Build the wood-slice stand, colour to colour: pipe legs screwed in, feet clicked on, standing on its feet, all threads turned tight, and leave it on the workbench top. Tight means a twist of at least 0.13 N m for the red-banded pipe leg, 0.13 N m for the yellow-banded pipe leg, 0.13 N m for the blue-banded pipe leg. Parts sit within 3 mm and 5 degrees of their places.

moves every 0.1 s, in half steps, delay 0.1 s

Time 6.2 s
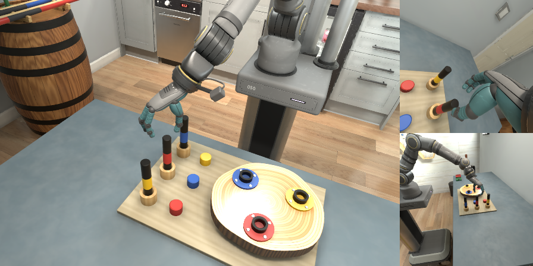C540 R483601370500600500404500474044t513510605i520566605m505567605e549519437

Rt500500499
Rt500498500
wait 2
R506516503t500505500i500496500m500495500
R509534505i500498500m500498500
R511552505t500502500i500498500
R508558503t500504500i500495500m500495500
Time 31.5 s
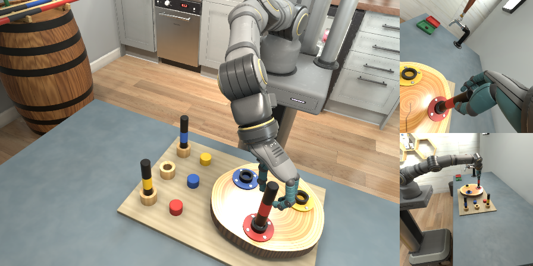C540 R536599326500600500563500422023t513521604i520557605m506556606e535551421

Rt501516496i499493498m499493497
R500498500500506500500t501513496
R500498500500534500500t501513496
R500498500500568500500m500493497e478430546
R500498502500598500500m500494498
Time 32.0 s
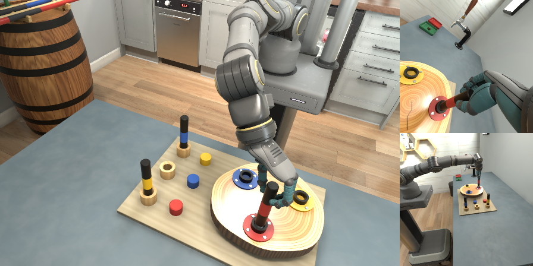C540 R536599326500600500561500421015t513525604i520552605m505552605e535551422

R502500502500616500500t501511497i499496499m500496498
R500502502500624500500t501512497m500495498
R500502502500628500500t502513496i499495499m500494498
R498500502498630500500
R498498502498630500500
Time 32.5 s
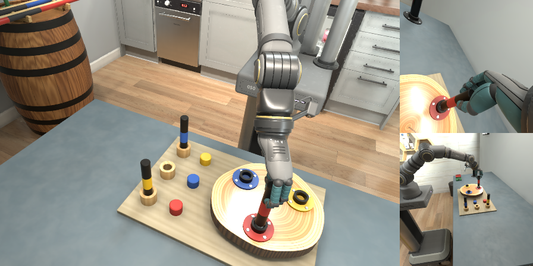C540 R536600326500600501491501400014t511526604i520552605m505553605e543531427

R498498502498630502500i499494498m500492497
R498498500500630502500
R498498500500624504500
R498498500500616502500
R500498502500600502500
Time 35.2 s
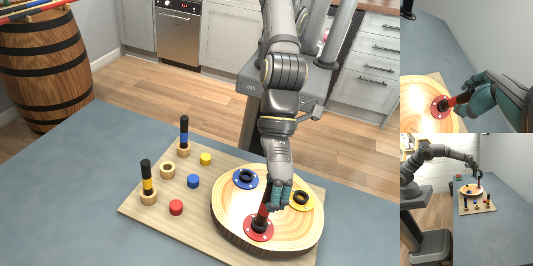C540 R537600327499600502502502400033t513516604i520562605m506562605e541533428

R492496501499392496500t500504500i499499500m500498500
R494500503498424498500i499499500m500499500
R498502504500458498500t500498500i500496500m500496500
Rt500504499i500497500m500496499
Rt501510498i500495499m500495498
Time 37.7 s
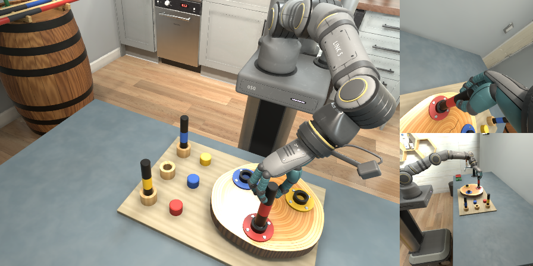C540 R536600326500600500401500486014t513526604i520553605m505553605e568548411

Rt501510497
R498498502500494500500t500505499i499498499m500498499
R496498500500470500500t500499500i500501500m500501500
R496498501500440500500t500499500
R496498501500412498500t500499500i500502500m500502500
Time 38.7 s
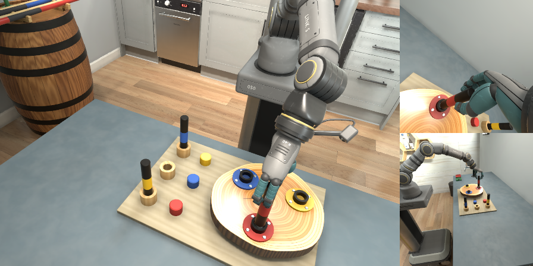C540 R536600327500600501443501418028t513519604i520559605m505559605e560529422

R498494498498370500500
R496492498496370498500
R494490497496372498500t500505500i500496500m500496500
R492490499497378496500t500511500i500490500m500490500
R492494499496390498500t500504500i499500500m500499500
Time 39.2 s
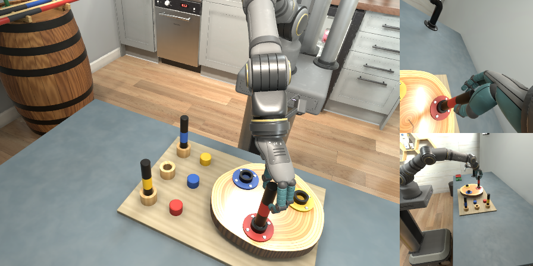C540 R537600326499600501528502404029t512518604i520560605m505560605e536537427

R494498501499424496500i499500500m500499500
R498502504498458498500t500498500i500496500m500496500
Rt500504500i500497500m500497500
Rt501510498i500495499m500495499
Rt500502500i500498500m500498500
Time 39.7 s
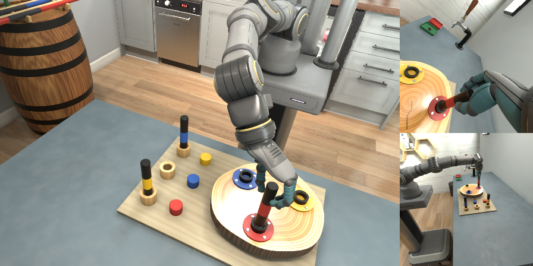C540 R536600326500600500564500423019t513523604i520554605m506554605e535552421

R500500500500508500500i500501500m500499500
R500498498500538500500t500505499i500498500m500497499
R498498500502572500500t501512497i499495499m499495498
R500500502500600500500t502515495i499494498m499494497
R502502502500616500500t502514496
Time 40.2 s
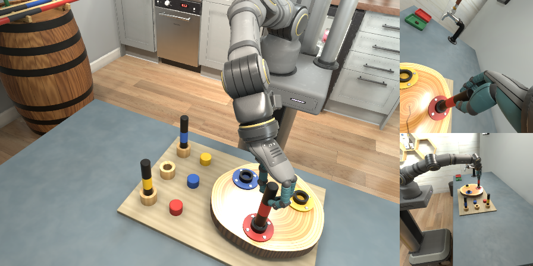C540 R536600326500600501546501411015t512525604i520553605m505552605e533548424

R502502502500624500500t502514496i499494498m500494498
R500500502500628500500
R498500502498630500500e628448476
R498498500498630500500t504513496
R498498500498630502500
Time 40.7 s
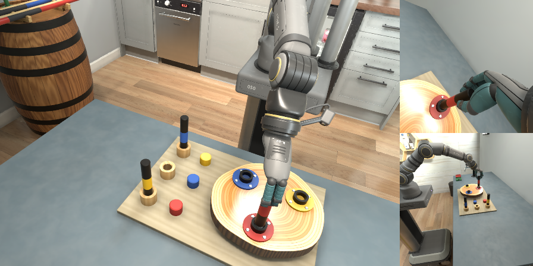C540 R536600327501600501464501407014t511526604i520553605m505553605e549529426

R498498500498630502500
R500498500500624504500
R498498498500614504500
R500498498500596502500
R500498500500564502500
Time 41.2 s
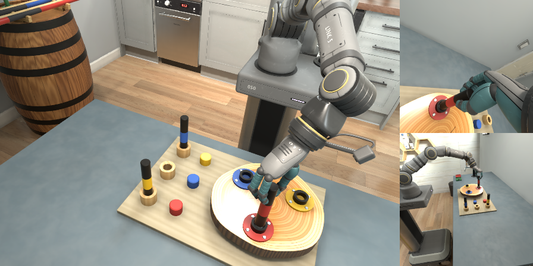C540 R536600326501600500406501465014t513525604i520552605m505551604e566537416

hold
hold
R500498500500504500500
hold
hold
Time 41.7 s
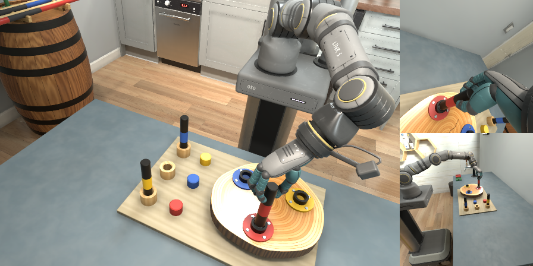C540 R536600326500600500401500486014t513525604i520552605m505552605e568548411

hold
Rt502513496m500496498
R500498500500494500500t501506498i500498499m500498499
R498498500500470500500t500499500i500501500m500501500
R498498500500440500500i500501500
R498498500500412500500t500498500i500502500m500501500
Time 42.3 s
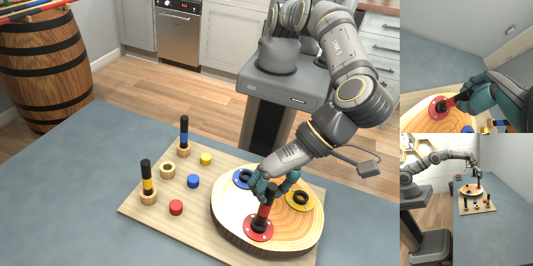C540 R536600326500600500402500479017t512524604i520553605m505553605e568547412

R500500502500392500500t500498500i500503500m500502500
R500500504500380500500t500497500i500504500m500504500
R500500504500374498500t500493500i500506500m500508500e413448556
R500500502500372498500t500495500i500506500
R500498500500372498500
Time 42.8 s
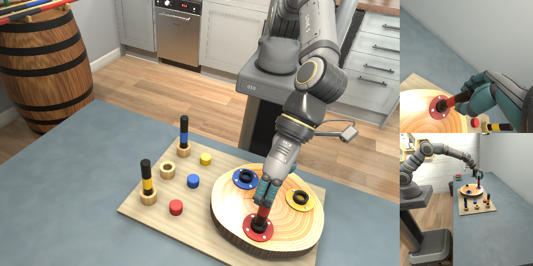C540 R536600326500600501443501418028t512519604i520559605m505559605e560529422

R498496498498370500500
R496492498496370498500m500501500
R494492499496374498500t500505500i500496500m500495500
R492492499497380496500t500507500i500491500m500490500
R492496501499392496500t500503500i500497500m500497500
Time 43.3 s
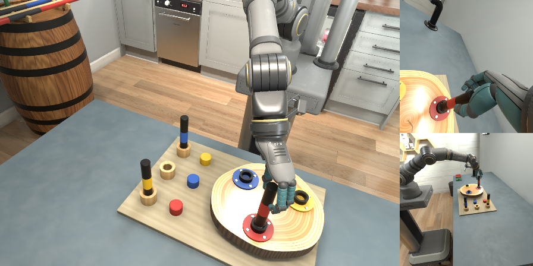C540 R537600326499600501519502402031t512517604i520561605m505561605e537537427

R494500501498424498500t501505499i500499500m500499499
R498502504498456498500t501510498i499499500m500499499
Rt501514496i499495499m500495498
R500500502
Rt501512497i500495499m500495499
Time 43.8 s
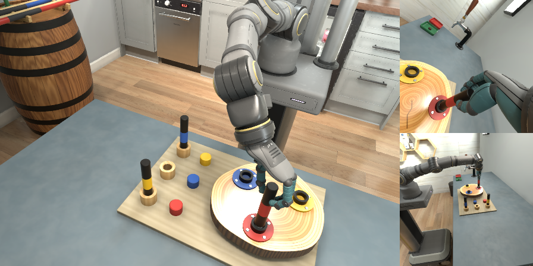C540 R536600326500600499564500424016t513526603i519555605m505554604e535553421

R502498498502506500500
R502498498502534500500
R502500498502566500500t501512497i499496499
R502500500500596500500t501513496
R502502502500614500500
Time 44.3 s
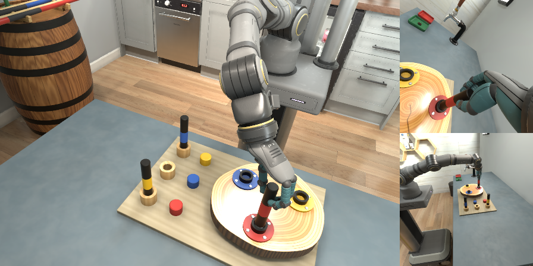C540 R536600326500600501549501413015t513526604i520553605m505553604e534549423

R502504502500626500500t502513496
R500504502498630500500e609412495
R498502500498632500500
R498500500496632500500t504512496m500495498
R496498500498632502500
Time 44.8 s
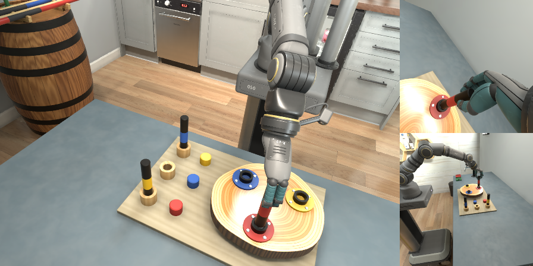C540 R536600326501600502468502405014t511527603i520554605m505554604e547530426

R496498500498632502500
R496498500498626504500
R496498498498616504500
R496498498498602504500
R496500500498574502500
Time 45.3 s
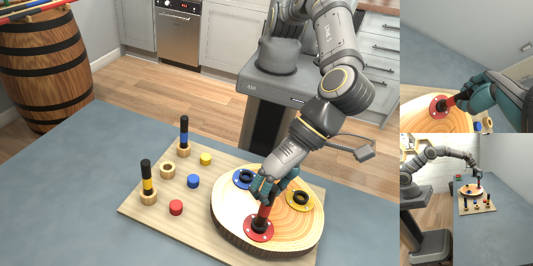C540 R536600326501600501408501461015t513526603i520554605m505553604e566536417

hold
R498500502500518502500
hold
hold
Rt503508498i500498499m500498499
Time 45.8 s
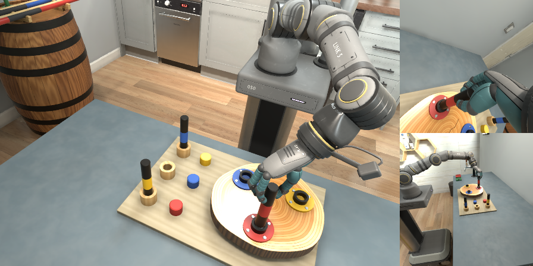C540 R536600326500600500401500485015t513527603i520554605m505553604e568549411

hold
Rt502504499i500499500m500499500
R496498500t500501500i500499500m500499500
R494498499500488500500t499499500i500501500m500501500
R494500499500458500500t500499500m500501500
R496500500500430500500t500499500i500503500m500502500
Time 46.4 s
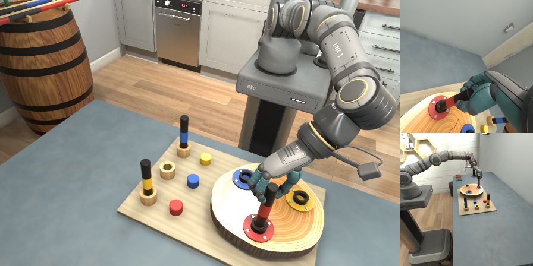C540 R536600326500600500401500485017t512525604i520555605m505554604e568549411

R496500501500402498500t500499500i500503500m500503500
R498500502500386498500t500495500i500505501m500506501
R498498502498376498500t500493500i500505501m500506501e426430559
R500498502498372500500t500494500
R500498502498370500500t500497500i500502500
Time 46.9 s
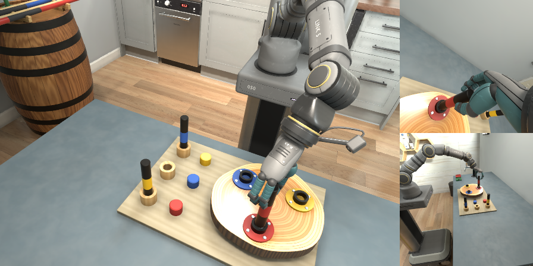C540 R536600326500600501428501430028t512519604i520560605m505560605e562531421

R500498500498370500500m500501500
R498494498498370500500
R496492498496372498500t500502500i500498500m500498500
R494490497496378498500t500508500i500493500m500495500
R492492499497384496500t500511500i500495500
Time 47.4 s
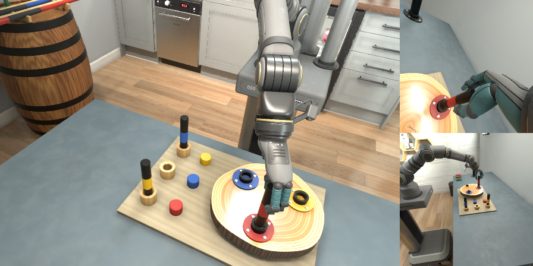C540 R536601326499600502509502400033t512516604i520562605m505561605e539535427

R494496501499402496500t500504500i500495500m500495500
R496500503498436498500t500498500i500495500m500495500
Rm500495500
R500502504500490500500t500504499i500498499m500499499
R500500502t501511498i499497498m500498498
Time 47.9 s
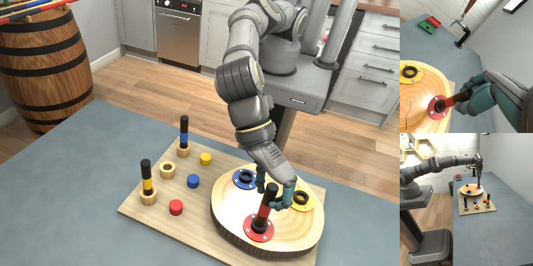C540 R536600326500600500563500423020t513521604i520554606m505554605e536553420

Rt501516497i499494498m500496498
R498498500500512500500t501514496
R500498500500540500500i499493498m500495498
R500498500500572500500i499492498
R502500500500598500500t501513496
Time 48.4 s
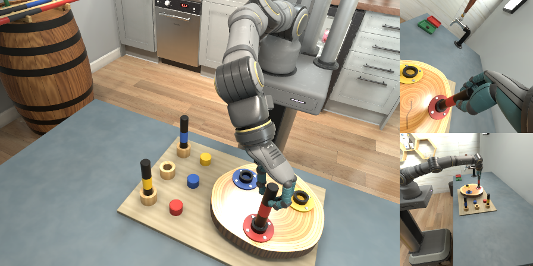C540 R535600326500600500560500420015t513526604i520553605m505552604e535551421

R500500502500614500500i499493498m500497499
R500502502500622500500t503512497i499495499m500498500e579400512
R498502502498626500500t504513496m500497499
R498500500498626500500t504514496i498494498m500496499
R498500500498626500500t504513496
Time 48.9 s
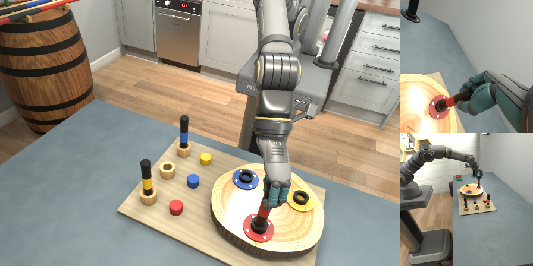C540 R536600326500600501490501401014t511526604i521553605m505552604e543532427

R498498498498626502500
R498498498498624502500
R498498498500594504500
hold
R498498500t507514496
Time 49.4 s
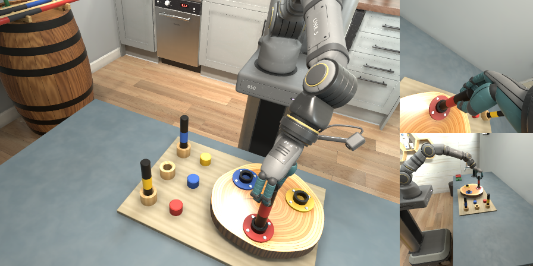C540 R536600326501600500420501440014t510525604i520552605m505552604e563532419

hold
hold
hold
Rt505508498i499497499m500498499
R498496498t500501500i500499500m500499500
R498484500t500499500i500501500m500501500
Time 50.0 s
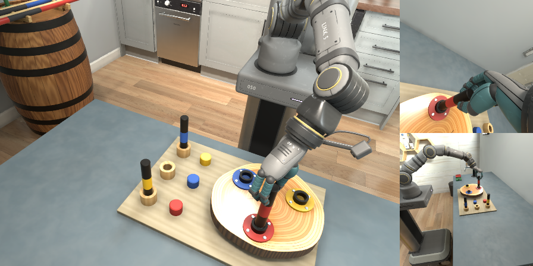C540 R536600326500600500414500448015t509525604i520552605m505552604e565534418

R500468500t500499500i500502500m500502500
R500446500t501499500i500503500m500503500
R500434502t501498500i500503500m500504500
R500438502t502492500i500508500m500509500
R500450502500500500500t503486500i500513501m500514501
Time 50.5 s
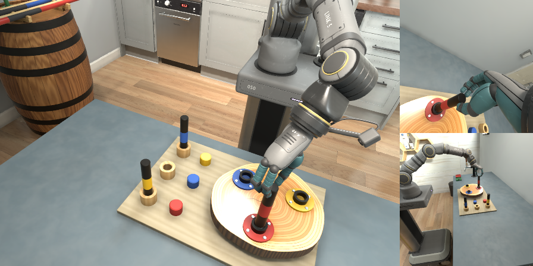C540 R536592326500600500414500448022t509521604i520556605m505555604e565533419

R500470502t503486500i500515500m500515500
Rm500510500
Rm500505500
Ri500502500
hold
Rm500501500
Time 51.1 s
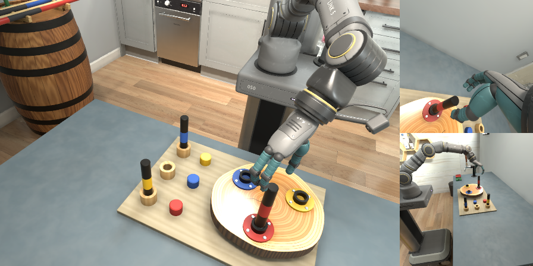C540 R536587326500600500414500448053t512506604i520572605m506571605e565531420

Rt504502501i500503500
Rt526516499i501513498m500510501
Rt544537489i502533489m499524501
Rt542555473i502540481m499542492
Rt517562462i501533480m498542484
Rt492551466m499531481
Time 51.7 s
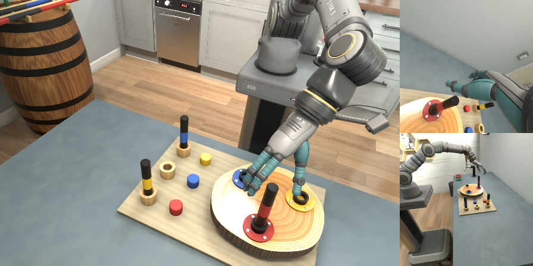C540 R536587326500600500414500448047t560547590i522608593m505605603e565531420

Rt485530478i500508493
Rt489513491i500500499m500506494
Rt496502499i499486509m500494505
Rt502498502i498465512m500473513
Rt503496504i498457505m500454509
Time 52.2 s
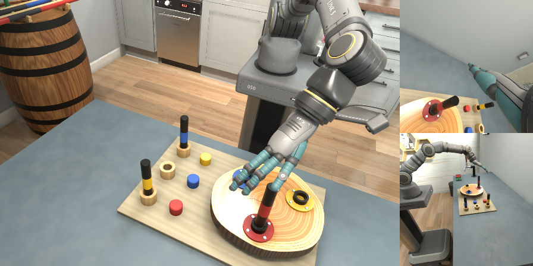C540 R536587326500600500414500448018t549586562i521611589m504623591e565531420

Rt505495504i499465496m500456501
Ri499482495m500473495
Ri500492496m500489496
Ri500497498m500495497
hold
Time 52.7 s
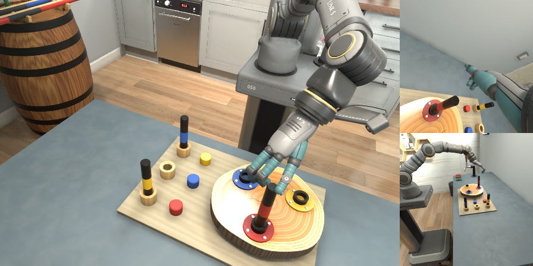C540 R536587326500600500414500448000t554581567i520568588m504573595e565531420

R498498500496500500500
R498500502490498497500
R498502502481496494500
R500506504469494490500
R500508504461494489500
R501508506455492486500
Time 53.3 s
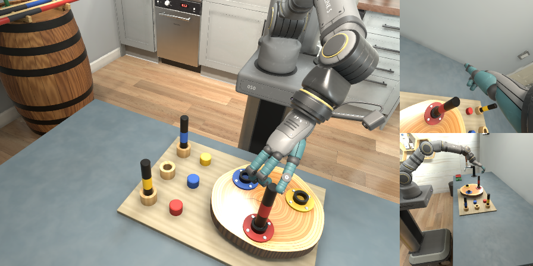C540 R536588326502600492415498447000t554581567i520567588m504571594e565528423

R501510506453490486500
R501510506454490482500
R501512506454488480500
R500512504457488476500
R500512504459486475500
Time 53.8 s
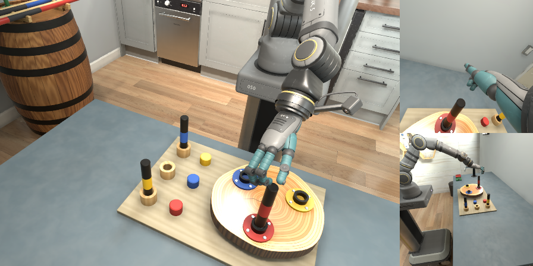C540 R537590326514592462418489444000t554581567i520567588m504571594e566519430

R500512504461486473500
R500510504463486475500e509506493
R500508504469486476500e503510490
R498508502471486476500e492514487
R498510500471484472500
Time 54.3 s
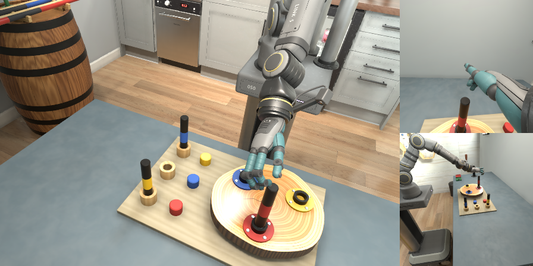C540 R537591326532575442421488440000t554581567i520567588m504571594e568519431

R498512500469484470500
R498512500470482466500
R498512500470482464500
R496512500472480462500
R498512500472478462500
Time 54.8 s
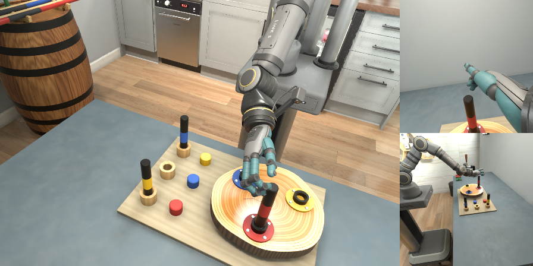C540 R538593325553554434426491433000t554581567i520567588m504571594e561523427

R498512500474478463500
R498512500475478461500
R498512500477478461500
R500512498477478461500
R502512496478478463500
